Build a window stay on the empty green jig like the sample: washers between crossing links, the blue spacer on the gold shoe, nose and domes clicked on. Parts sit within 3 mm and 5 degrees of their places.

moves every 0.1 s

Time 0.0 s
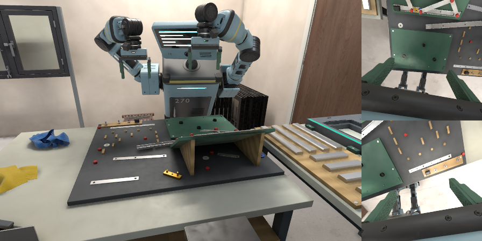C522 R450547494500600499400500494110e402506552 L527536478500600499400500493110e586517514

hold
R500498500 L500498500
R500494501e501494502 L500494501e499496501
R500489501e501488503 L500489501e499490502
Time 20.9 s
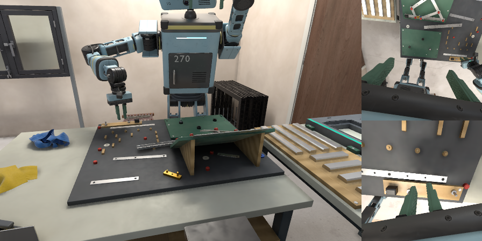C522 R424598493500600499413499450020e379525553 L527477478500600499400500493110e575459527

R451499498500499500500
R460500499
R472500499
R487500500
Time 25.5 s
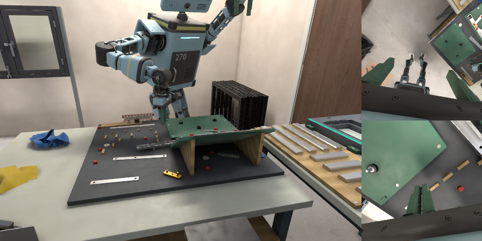C522 R484597477499600500471499404004e414521508 L584477548500600499430500428110e587459613

B475493569
B477494564
R500500499500500499500 B480495557
B482495550
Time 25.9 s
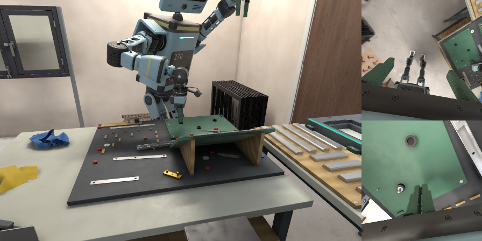C522 R504596483500600499489499401004e430521500 L588477571501600499445500416110e579459636

B485496541
B489497532
B492498524
R500501500 B495499514
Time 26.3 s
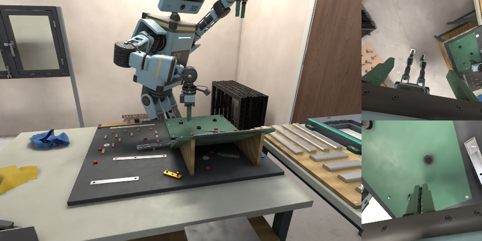C522 R513596486500600499498499400004e439521497 L589477582501600499453500412110e573459648

R500501500
hold
hold
hold
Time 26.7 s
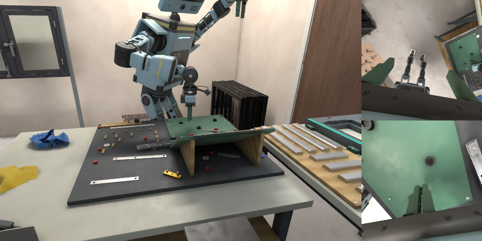C522 R513597487500600499499499400004e439521497 L589477582501600500453500412110e573459648

hold
R506500497
R514500492500501500500
R523500487500503500500
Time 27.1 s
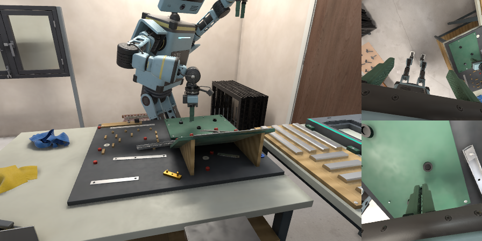C522 R517597484500600500497500400004e442522496 L589477582501600500453500412110e573459648

R528500485500504500500
R523503488499503500500
R514505492499502500500
R506504496
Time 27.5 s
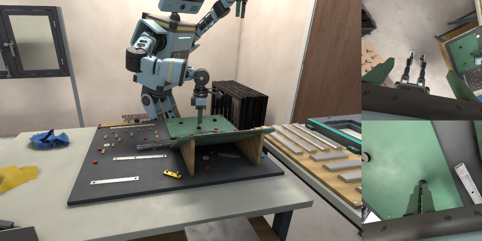C522 R525598480500600499493499400004e451527496 L589477582501600500453500412110e573459648

hold
hold
hold
R500503500
R500506500500501500500
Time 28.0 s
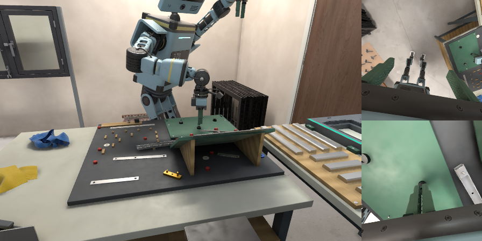C522 R525599479500600499493499400004e452527496 L589477582501600500453500412110e573459648

R500507500500508500500
R500507499500515500500
R500506499500518500500
R500506499500517500500
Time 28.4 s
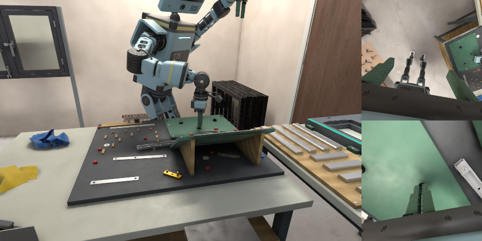C522 R525602479500600499475499403004e452528496 L589477582501600500453500412110e573459648

R500504500500511500500
hold
hold
R500501500500500500510
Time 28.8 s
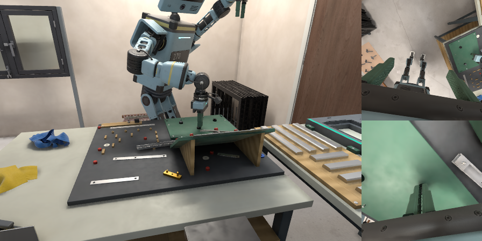C522 R525602479500600499465499406004e452529496 L589477582501600500453500412110e573459648

R500501500500500500509
hold
hold
R498499501
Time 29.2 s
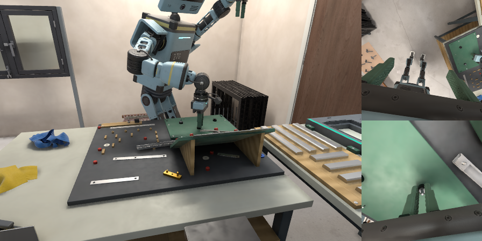C522 R525602479500600499465499406013e452529496 L589477582501600500453500412110e573459648

R492492502
R483485504
R464486508
R446493512500499500507
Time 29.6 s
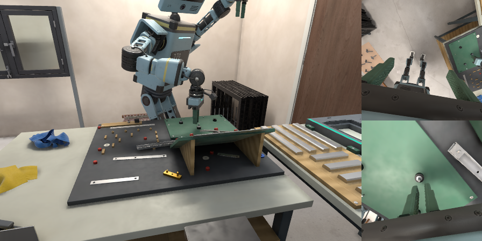C522 R517598481500600499465499406013e444524496 L589477582501600500453500412110e573459648

R438498514
R438500515
R438500515
R438500514501500500500
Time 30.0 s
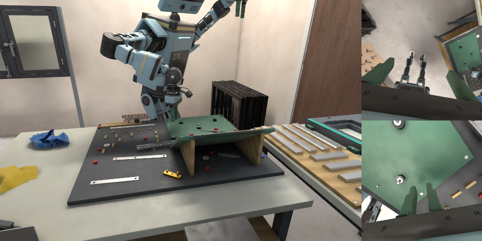C522 R494598487500600498466499406020e422510501 L589477582501600500453500412110e573459648

R438500514e462462522
R437500514e465463525
R439500514e470464526
R439500514500499500500e475464527
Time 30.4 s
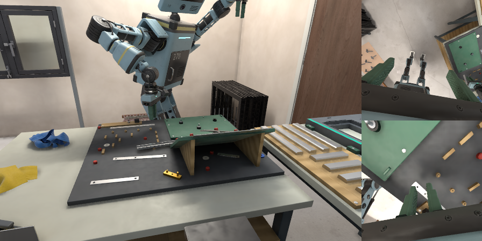C522 R464598494500600499467499406020e407493512 L589477582501600500453500412110e573458648

R438501515e479466528
R440500514e483470527
R452499511
R467500507
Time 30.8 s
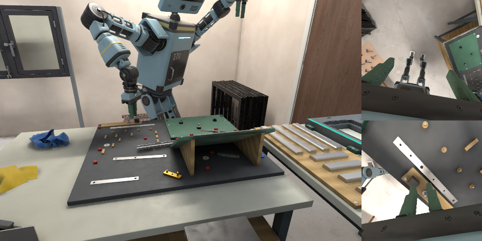C522 R441598499500600499468499405020e400480523 L589477582501600500453500412110e573458648

R484501503
R495500501
hold
R500500500
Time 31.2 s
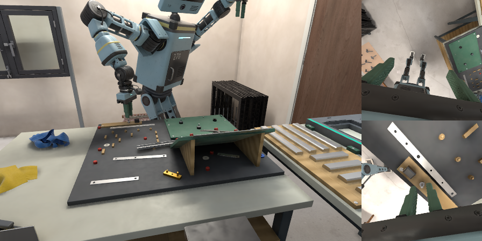C522 R435598501500600499468499405020e399478525 L589477582501600500453500412110e573459648

R500501499
R500507499501499500500
R500512500
R501513500
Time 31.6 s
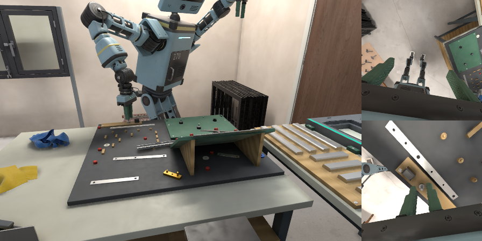C522 R435601501500600500468500405020e400480523 L589477582501600500453500412110e573459648

R500511500
R500508500
R500505500
R500503500
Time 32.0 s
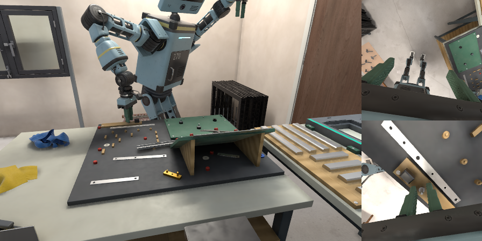C522 R435605501500600500468500405020e401483521 L589477582501600500453500412110e573459648

hold
hold
R500500500500500500480
hold
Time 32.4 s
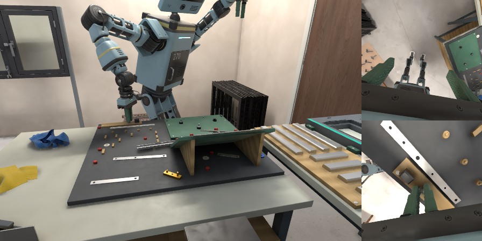C522 R435605501500600500468500405005e401483520 L589477582501600500453500412110e573459648

hold
hold
hold
hold
R502487500
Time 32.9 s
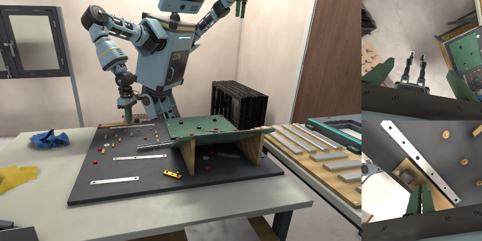C522 R435604501500600500468500405005e401483520 L589477582501600500453500412110e573459648

R508475501e493487513
R528476501
R548483502
R560492502
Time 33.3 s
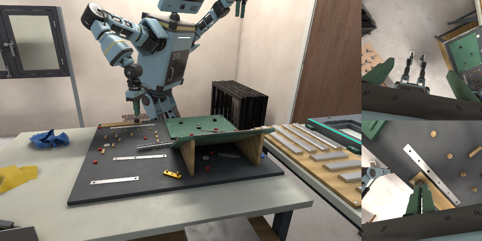C522 R449595501500600500468500405005e401481521 L589477582501600500453500412110e573458648

R563498501
R564500501
R563500502
R563500503
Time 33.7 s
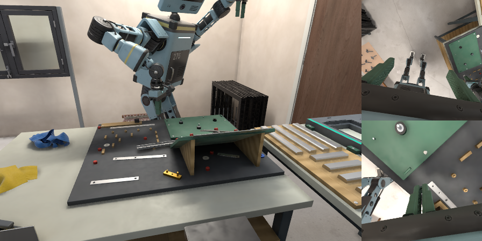C522 R477595502500600500468500405005e411496509 L589477582501600500453500412110e573458648

R563500502
R564500502
R563500502
R562500502
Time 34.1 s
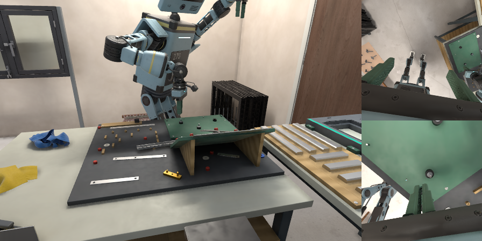C522 R504594502500600500468500405005e428515499 L589477582501600500453500412110e573458648

R562500502e553533490
R563500502
R563500502
R563502503
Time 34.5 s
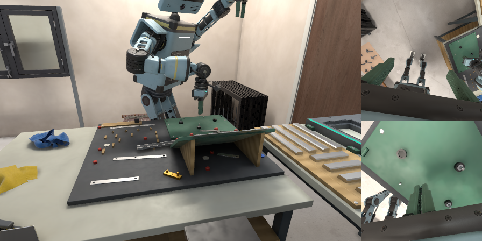C522 R532594503500600500468500405005e452528496 L589477582501600500453500412110e573458648

R560503502
R544507502
R526512501
R511509500
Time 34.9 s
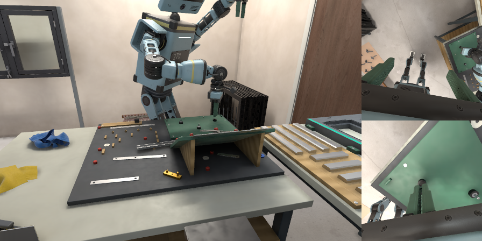C522 R548598504500600500468500405005e471535499 L589477582501600500453500412110e573458648

hold
hold
hold
R499504500
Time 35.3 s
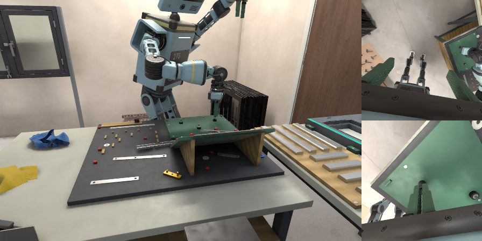C522 R549598503501600500468500405005e471535500 L589477582501600500453500412110e573458648

R498508500500499500500
R499509500500493500500
R500507500500485500500e501498499
R500506501500482500500
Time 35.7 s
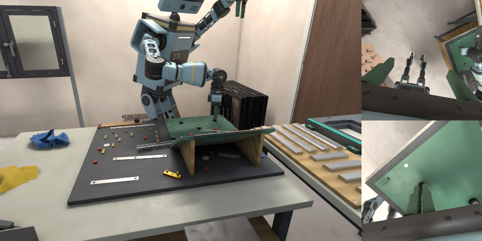C522 R548601504501600500482500402005e471536500 L589477582501600500453500412110e573458648

R500507500500482500500
R500507500500489500500
R500507499500496500500
hold
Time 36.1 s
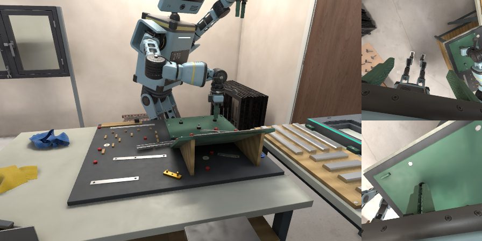C522 R549601504500600500495500400004e472535500 L589477582501600500453500412110e573459648

hold
R499499500500502500500
R499494500500504500500
R500492500500508500500
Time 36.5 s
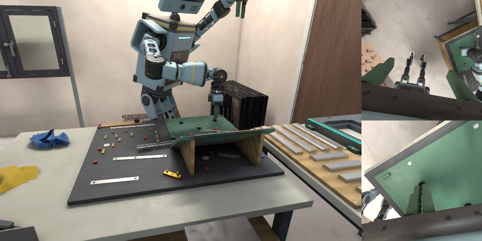C522 R548600504500600500491500400004e472535499 L589477582501600500453500412110e573459648

R501493500500512500500
R500496500500514500500
R500498499500513500500
R500499499500510500500
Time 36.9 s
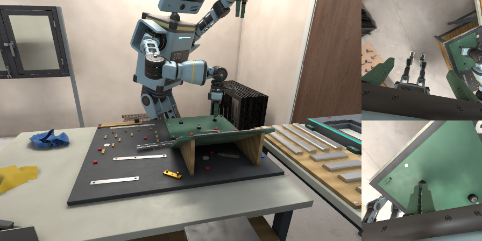C522 R548598503501600500472500404004e471535499 L589477582501600500453500412110e573458648

R500500499500507500500
R500500500500504500500
hold
hold
hold
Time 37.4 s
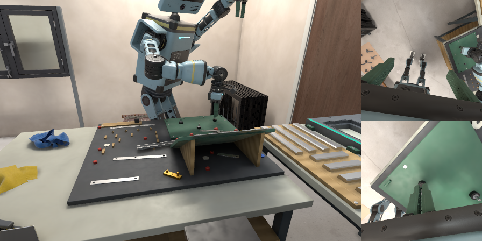C522 R548598503501600500468500405004e471535499 L589477582501600500453500412110e573458648

R500504500
R499507500500499500500
R499508500500492500500
R500507500500485500500
